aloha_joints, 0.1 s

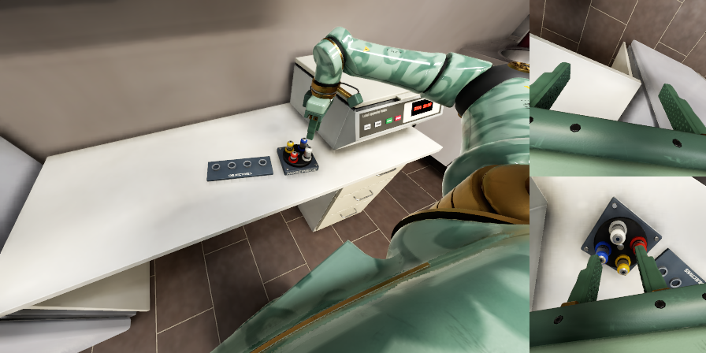R joints 98 76 -83 106 -128 113 146, 466 -423 909, 0 -1 -100, -44 90 -1, 42. L joints 9 118 6 118 144 -93 56, 402 404 1004, 0 0 -100, 0 100 0, 110. Torso joints 233. Base. Head -34 52. Camera 175 -42 1259, 51 -34 -79, -56 -83 0
[0.151, 2.067, 0.102, 2.064, 2.510, -1.628, 0.976, 1.00, 1.709, 1.331, -1.450, 1.846, -2.233, 1.976, 2.551, 0.38, 0.233, 0.000, 0.000, 0.000, -0.592, 0.909]

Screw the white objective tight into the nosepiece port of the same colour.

[0.152, 2.068, 0.102, 2.064, 2.511, -1.628, 0.976, 1.00, 1.754, 1.325, -1.445, 1.838, -2.247, 2.048, 2.512, 0.38, 0.233, 0.000, 0.000, 0.000, -0.591, 0.909]
